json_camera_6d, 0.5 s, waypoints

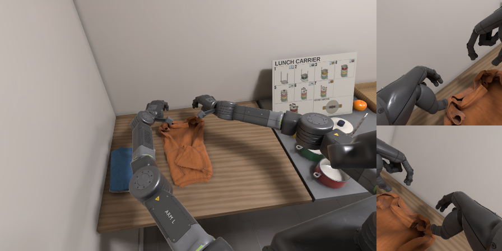R 47 -69 1043, -29 41 87, -35 -89 30, 41, tips 15 19 124, 23 74 126, 6 75 125, -10 40 66, -21 39 59. L -113 -53 1036, 22 29 93, -7 96 -28, 41, tips 15 -19 124, 24 -75 125, 6 -75 125, -10 -40 66, -21 -39 59. Base. Camera 764, -4 -72 -69
{"right": {"position": [0.047, -0.069, 1.043], "rotation": [-0.890, 0.221, -0.399, -0.354, -0.887, 0.297], "gripper": 0.041, "thumb": [0.015, 0.019, 0.124], "index": [0.023, 0.074, 0.126], "middle": [0.006, 0.075, 0.125], "ring": [-0.010, 0.040, 0.066], "little": [-0.021, 0.039, 0.059]}, "left": {"position": [-0.113, -0.053, 1.036], "rotation": [0.974, 0.009, -0.227, -0.075, 0.957, -0.282], "gripper": 0.041, "thumb": [0.015, -0.019, 0.124], "index": [0.024, -0.075, 0.125], "middle": [0.006, -0.075, 0.125], "ring": [-0.010, -0.040, 0.066], "little": [-0.021, -0.039, 0.059]}, "base": [0.000, 0.000, 0.000]}

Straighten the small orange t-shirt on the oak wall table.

{"right": {"position": [0.059, -0.086, 1.023], "rotation": [-0.893, 0.215, -0.396, -0.359, -0.870, 0.337], "gripper": 0.040, "thumb": [0.015, 0.019, 0.125], "index": [0.023, 0.075, 0.125], "middle": [0.007, 0.075, 0.125], "ring": [-0.010, 0.041, 0.066], "little": [-0.021, 0.039, 0.059]}, "left": {"position": [-0.119, -0.069, 1.014], "rotation": [0.974, 0.004, -0.226, -0.075, 0.949, -0.307], "gripper": 0.041, "thumb": [0.015, -0.019, 0.124], "index": [0.024, -0.074, 0.125], "middle": [0.007, -0.076, 0.125], "ring": [-0.010, -0.041, 0.066], "little": [-0.021, -0.039, 0.059]}, "base": [0.000, 0.000, 0.000]}
